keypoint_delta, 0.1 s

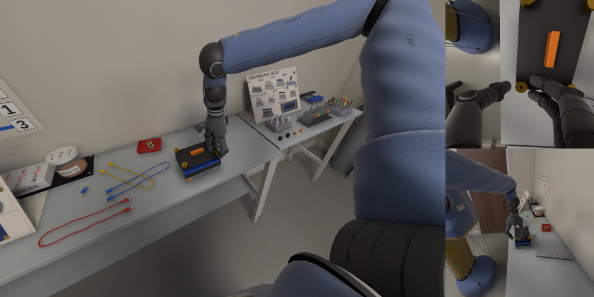R -25 472 518, 0 100 0, -49 0 87, 34, tips 0 -29 176, 15 28 178, -15 28 178. Base. Camera 591, 0 66 75, 100 0 0

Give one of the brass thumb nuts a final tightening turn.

R500492500497501503501501495t500500500i500499500m500500500 B500500500
